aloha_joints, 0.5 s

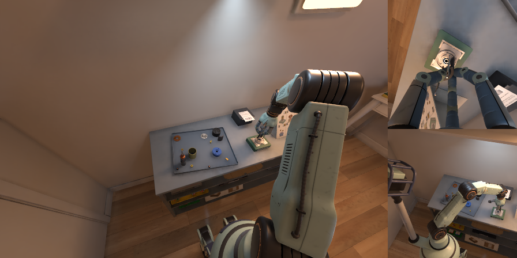R joints 40 39 84 7 50 -44, 425 -372 902, 0 -1 -100, 100 0 0, 5, tips 0 -12 147, 9 5 146, -8 5 146. Torso joints 268. Base. Camera 48 187 1515, 64 -20 -74, -30 -95 0
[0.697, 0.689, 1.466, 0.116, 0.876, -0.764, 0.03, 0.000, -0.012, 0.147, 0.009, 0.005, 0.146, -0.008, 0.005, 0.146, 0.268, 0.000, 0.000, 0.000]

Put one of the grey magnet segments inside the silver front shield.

[0.674, 0.736, 1.398, 0.058, 0.933, -0.680, 0.00, 0.000, -0.005, 0.144, 0.006, 0.000, 0.144, -0.005, -0.001, 0.143, 0.268, 0.000, 0.000, 0.000]
